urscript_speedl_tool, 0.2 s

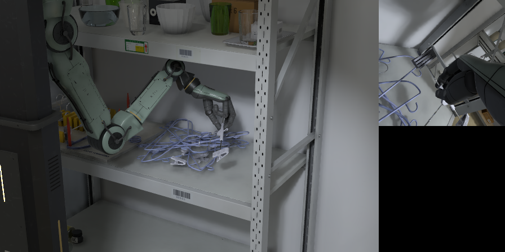R 111 731 1988, 21 96 -21, 98 -22 -3, 1, tips 19 47 148, 30 66 149, 8 68 149, -14 52 68. Base. Camera 901, 0 35 94, 100 1 0

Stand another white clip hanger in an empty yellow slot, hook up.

speedl(in_tool([-0.192, 0.090, 0.153, 0.68, -0.33, 0.17]), a=5)
rq_move(255)
set_thumb([0.000, 0.000, 0.000])
set_index([0.000, 0.000, 0.000])
set_middle([0.000, 0.000, 0.000])
set_ring([0.000, 0.000, 0.000])
set_base([0.000, 0.000, 0.00])
